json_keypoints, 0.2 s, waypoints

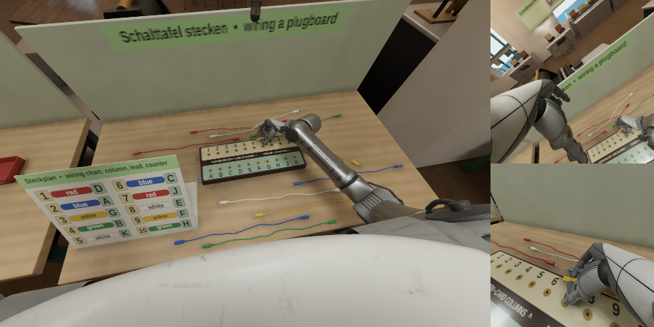R 618 -172 839, -9 57 -82, 99 15 0, 0, tips 18 41 121, 19 64 123, 7 49 68, -11 46 60. L 553 -106 1361, 0 0 -100, -100 0 0, 73, tips 9 10 133, 16 -112 134, 6 -47 80, -11 -44 71. Base. Head -10 59. Camera 123 -14 1498, 50 -9 -86, -18 -98 0
{"right": {"points": [628.5, -240.3, 936.9, 608.2, -173.8, 838.6, 628.0, -170.7, 838.7], "thumb": [18.2, 41.3, 121.0], "index": [18.6, 64.4, 123.5], "middle": [6.8, 48.6, 67.6], "ring": [-11.0, 46.2, 60.2]}, "left": {"points": [553.2, -106.0, 1480.6, 506.1, -105.8, 1360.7, 599.6, -105.7, 1360.5], "thumb": [8.7, 10.1, 133.0], "index": [16.4, -112.2, 134.0], "middle": [6.5, -46.9, 80.3], "ring": [-10.5, -43.6, 71.3]}, "base": [0.0, 0.0, 0.000], "head": [-0.181, 1.030]}

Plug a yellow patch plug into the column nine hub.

{"right": {"points": [627.6, -240.8, 936.8, 607.0, -174.4, 838.5, 626.8, -171.3, 838.5], "thumb": [18.2, 51.2, 117.1], "index": [20.9, 51.4, 117.2], "middle": [6.8, 48.1, 67.8], "ring": [-11.0, 46.6, 60.2]}, "left": {"points": [552.9, -106.1, 1480.6, 505.8, -106.0, 1360.7, 599.6, -105.9, 1360.6], "thumb": [8.8, 9.9, 133.1], "index": [16.3, -112.5, 134.8], "middle": [6.6, -47.5, 80.6], "ring": [-10.4, -43.1, 71.8]}, "base": [-0.1, 0.0, 0.000]}
